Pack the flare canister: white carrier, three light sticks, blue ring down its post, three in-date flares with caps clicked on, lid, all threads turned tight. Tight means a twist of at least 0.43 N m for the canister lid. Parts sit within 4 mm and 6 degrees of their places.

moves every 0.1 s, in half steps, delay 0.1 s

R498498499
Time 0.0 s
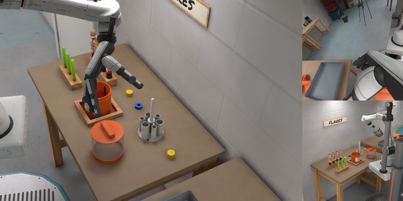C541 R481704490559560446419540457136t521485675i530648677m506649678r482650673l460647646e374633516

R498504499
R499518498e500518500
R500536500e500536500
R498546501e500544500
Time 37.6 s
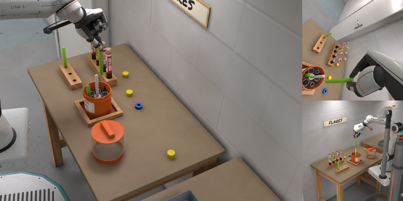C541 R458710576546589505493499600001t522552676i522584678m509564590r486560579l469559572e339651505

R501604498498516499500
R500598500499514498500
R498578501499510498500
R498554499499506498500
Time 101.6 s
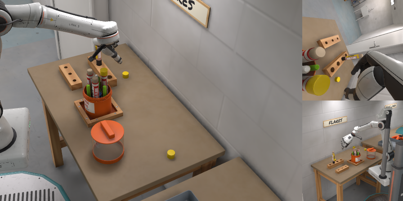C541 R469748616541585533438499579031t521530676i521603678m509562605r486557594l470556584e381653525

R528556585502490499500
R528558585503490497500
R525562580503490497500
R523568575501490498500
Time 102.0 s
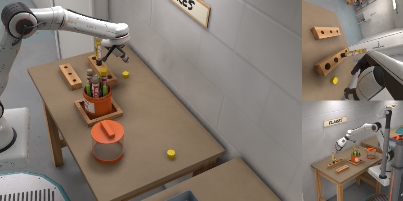C541 R476761635538585535432500574031t521530676i521603678m509562605r486557594l470556584e396662537

R519578557501490498500
R513584536504490499500
R505572515504492499500
R501552504
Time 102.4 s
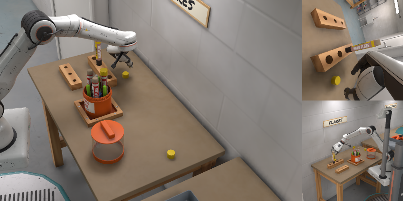C541 R479779647535586538427500568031t521530676i521603678m509562605r486557594l470556584e408675548

R499524498
hold
hold
hold
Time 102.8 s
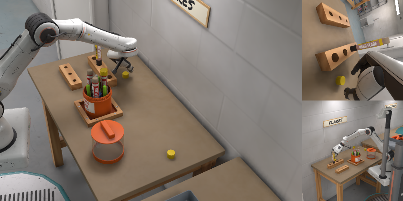C541 R479784647536585539426500568031t521530676i521603678m509562605r486557594l470556584e410678550

R497502490500498500500
R495506483t500503500i500495499
R498518486t500505500i500493499
R498528494i500494500
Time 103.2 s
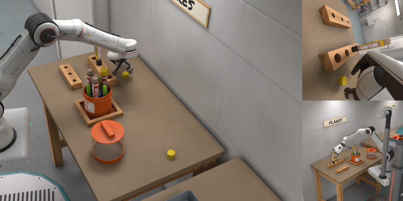C541 R479785645535585539426500567029t521532677i521601678m509562605r486557594l470556584e410678549

R498532499t500504500i500496500
R498524499i500499500
R498518499t500504499i500497499m500500497r500501497l500500498
R499510498t500503500i500496500m499500501r500501500l500500501
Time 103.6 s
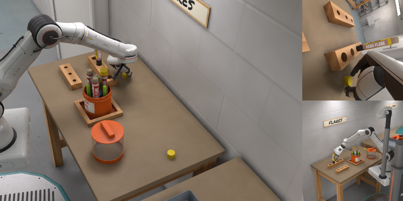C541 R479791645535585539426500567022t521536677i522596678m509562605r486557594l470556584e412680550

R499502498t500504500
Ri499497501
Rt500503500i500496500
Rt500503500i500494500
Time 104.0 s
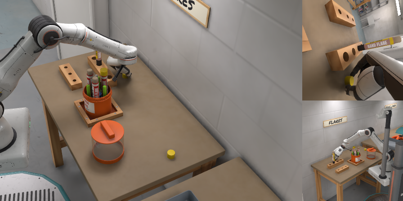C541 R479793645535585539426500567016t521540676i522593679m509561605r486558594l470556585e413681551

Rt500499500i500498499
Rt500503499i500495498m500500498r500500498l501500498
R499494498i500496499m500500496r500500496l501500496
R499474498t500505499m500500495r500500496
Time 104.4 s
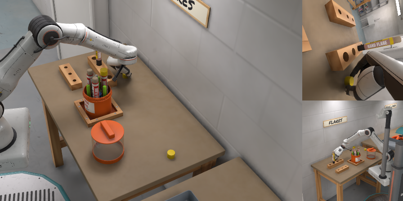C541 R479793645535585539426500567015t521540676i522590678m509562604r486558593l470556584e413681551

R499448496m500500495r500500496l500500497
R497418490500498500500m500500496r499501497l500501497
R493402483500496500500m500500497r499501497
R490396474500496500500
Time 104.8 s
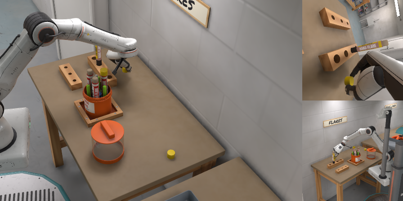C541 R479780644535585540425500566015t521540676i522590678m509562599r486558588l470557579e410676548

R486400462500496500500
R482406449500496500500
R479412437
R474422428499496502500
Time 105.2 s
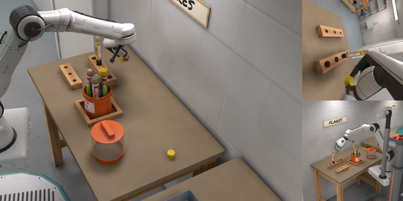C541 R475759635535584541423500564015t521540676i522590678m509562598r486558587l470557579e401666540

R472428421499496502500
R470438415498496501500
R467442412498496501500
R466446410499496502500
